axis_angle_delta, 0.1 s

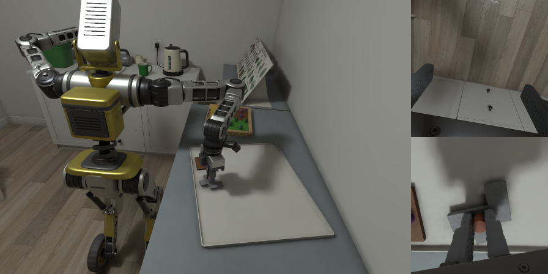R -153 -445 31, -1 0 -100, -89 -45 1, 15. L 469 254 195, 0 0 -100, 0 100 0, 110. Base. Camera -833 -462 644, 84 5 -54, 9 -99 4

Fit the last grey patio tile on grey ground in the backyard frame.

right position: 0.2 0.0 2.4; rotation: 0.00 0.00 -1.00 0.5; gripper: 0.0
left position: 0.0 0.0 0.0
base: 0.0 0.0 0.0
